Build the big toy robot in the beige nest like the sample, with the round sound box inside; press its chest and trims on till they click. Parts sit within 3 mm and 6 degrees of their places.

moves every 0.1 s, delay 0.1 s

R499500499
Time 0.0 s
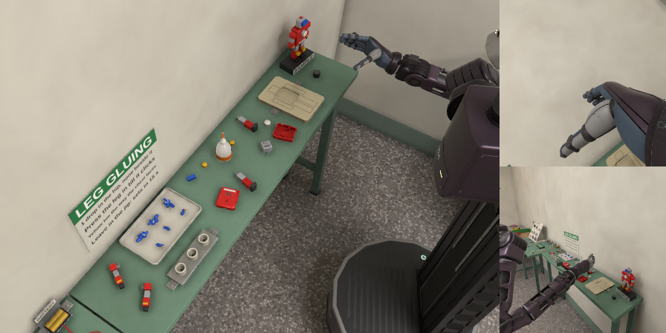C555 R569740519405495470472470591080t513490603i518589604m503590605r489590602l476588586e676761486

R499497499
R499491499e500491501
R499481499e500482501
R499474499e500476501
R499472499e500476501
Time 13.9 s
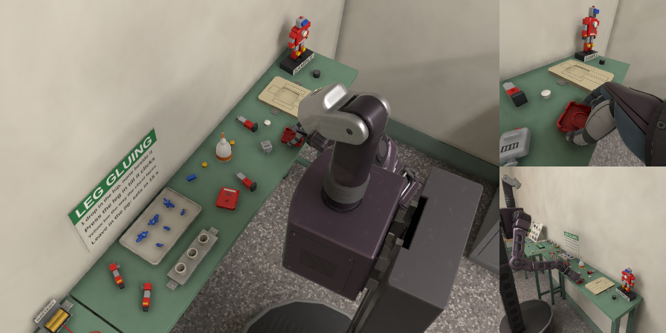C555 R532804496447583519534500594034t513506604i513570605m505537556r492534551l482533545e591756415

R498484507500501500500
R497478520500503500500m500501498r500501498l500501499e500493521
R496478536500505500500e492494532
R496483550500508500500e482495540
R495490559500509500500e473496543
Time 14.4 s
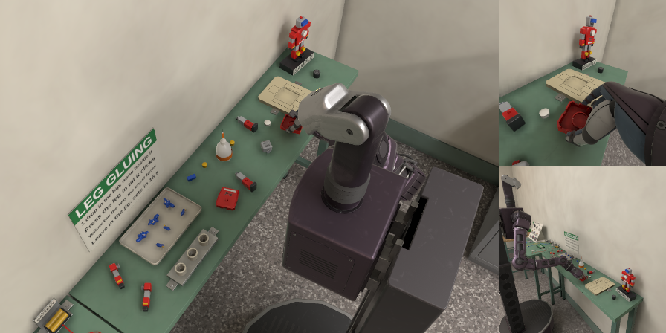C555 R531796508448583522539500592035t513506604i513570605m505538553r492534548l482534544e589754425

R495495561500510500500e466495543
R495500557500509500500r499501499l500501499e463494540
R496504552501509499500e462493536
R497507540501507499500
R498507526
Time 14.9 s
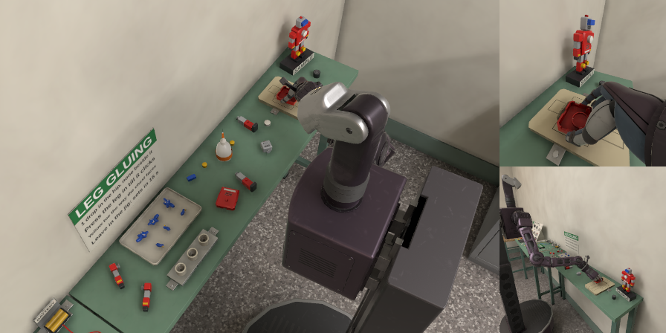C555 R529796535452583529552500585035t513506604i513570605m505538553r491535547l482535543e572751443

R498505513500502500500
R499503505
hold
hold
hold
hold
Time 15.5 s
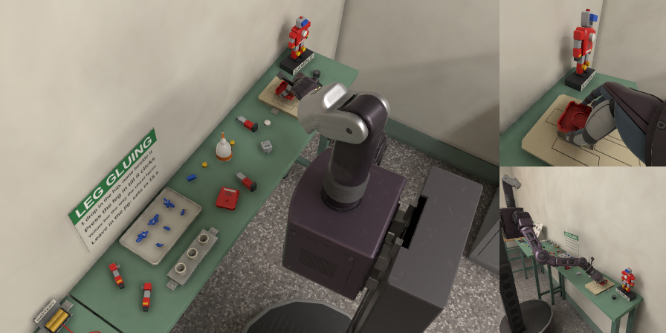C555 R528798539453583530554500584035t513506604i513570605m505538553r491535547l482535543e568750446

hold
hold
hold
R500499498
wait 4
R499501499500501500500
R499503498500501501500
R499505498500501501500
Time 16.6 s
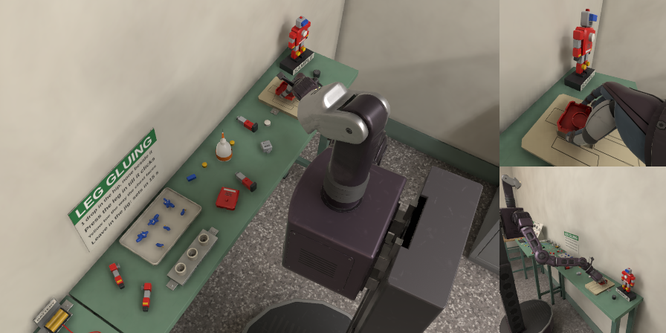C555 R528798539453583530554500584035t513506604i513570605m505538553r491535547l482535543e568751446

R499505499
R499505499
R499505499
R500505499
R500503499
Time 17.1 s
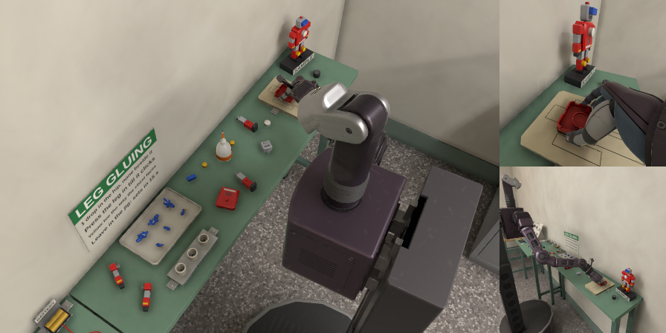C555 R528801538452582531555501584035t513506604i513570605m505538553r491535547l482535543e566752445

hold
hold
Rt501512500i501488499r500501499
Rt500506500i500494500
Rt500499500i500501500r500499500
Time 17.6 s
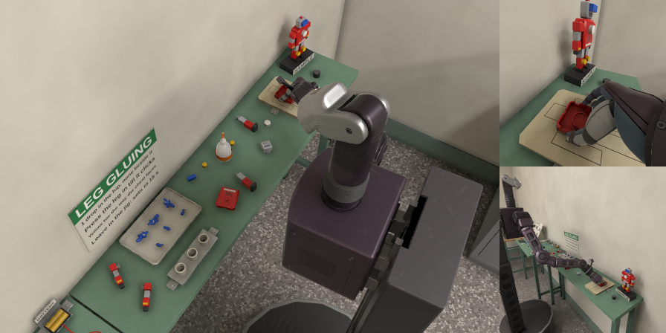C555 R528802538452582531555501584035t513506605i513570605m505538553r491536547l482535543e566752445

Rt500498500i500503500r500499500
Rt500496500i500504500
Rt500495500i500506500m500499503r500500501l500500501
Rt500497500m500500505r500499505l500499503
Rm500500505r500499504l501498504
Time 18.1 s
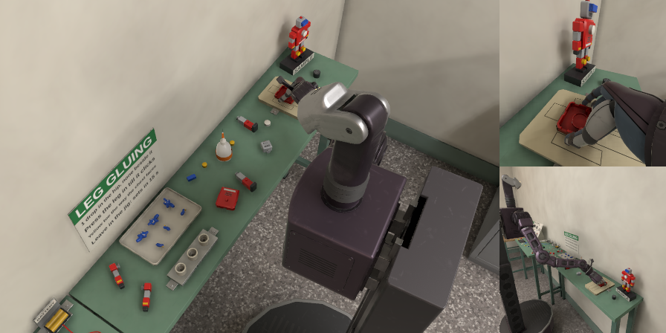C555 R528802538452582531555501584043t512501605i512576605m505537554r491535548l482535543e566752445

Rm500500505l501499504
Rm500500504r500500502l500500503
Rm500499504l500500502
Rr500500502
Rr500500502l500500501
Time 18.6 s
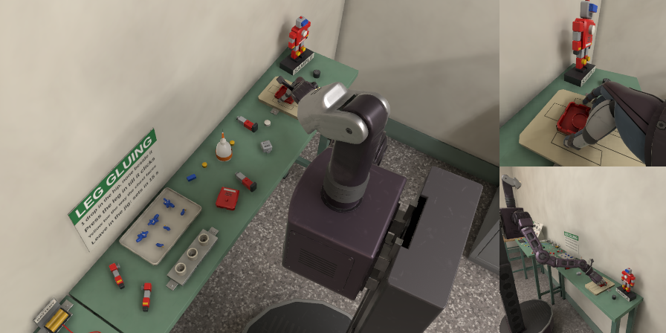C555 R528802538452582531555501584044t513500605i512577605m505536562r491534554l482533549e566752445

Rl500500501
R500498499r500500502
R499493499
R499486496500499500500t500493500i500507500l501500501
R497477486500494500500t500491499i500510499
R495470474500488500500
R491464463501482501500
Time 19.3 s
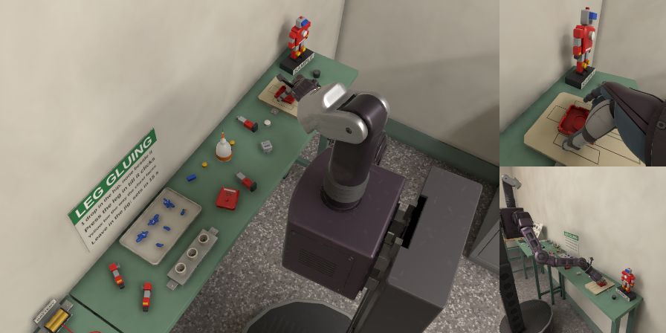C555 R528796535451582528551501586055t513494604i512586605m505536562r491534555l482533550e574751443

R488463456500479501500
R485463454500478501500t500499500e543479494
R482464455500478501500
R479467455500477501500
R477469455499477501500
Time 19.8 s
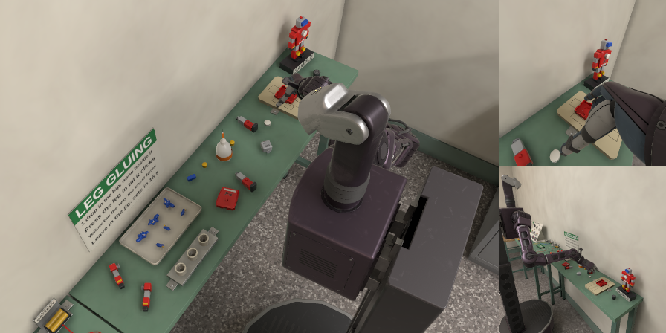C555 R521778515443581511520500598058t513491604i512587604m505536562r492534556l482533550e593743439

R474471456499477501500
R470474457499477501500
R465478458500477501500e505480514
R461481458500478501500
R457485459499479501500
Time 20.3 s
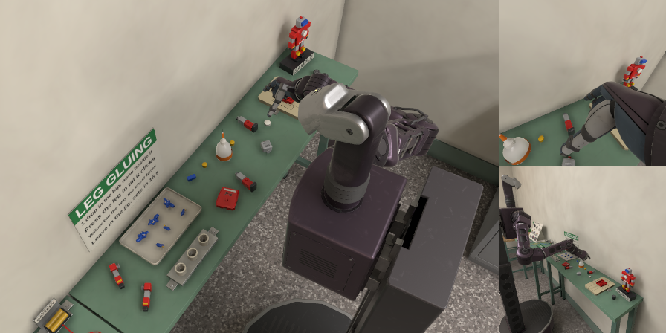C555 R508766493442581490483500598058t513491604i512587604m505536562r492534556l482533550e597734444

R454489459499479501500
R451493459499479501500
R451496459500480500500
R451499459500482500500
R451501458500484500500
